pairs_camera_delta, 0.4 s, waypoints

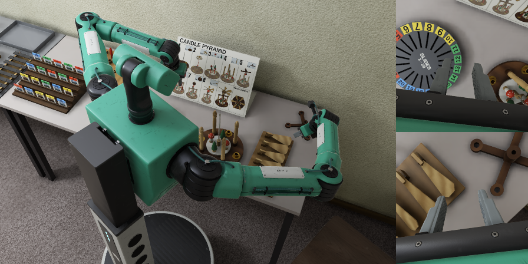R 459 2 1772, -25 23 94, 86 -39 33, 48. L -99 -222 1768, 7 47 88, 96 20 -18, 33. Base. Camera 1473, -1 -64 -77

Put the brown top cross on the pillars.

R: position x=+42 y=-70 z=+100 rotation rx=-5.1 ry=+18.7 rz=+19.5 | L: position x=-116 y=-68 z=+91 rotation rx=+0.4 ry=-0.1 rz=+0.1 | base forward=+0 left=+0 turn_left=+0.0
